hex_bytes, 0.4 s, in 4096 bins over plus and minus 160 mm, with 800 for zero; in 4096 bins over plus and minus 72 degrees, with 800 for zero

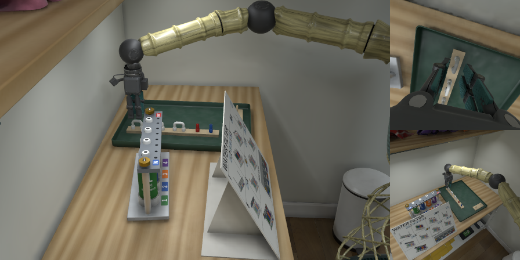R -221 668 1371, 0 100 0, 9 0 100, 32. Base. Camera 1557, 0 48 88, 100 0 0

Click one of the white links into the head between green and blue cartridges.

803804846800800800B60800800800
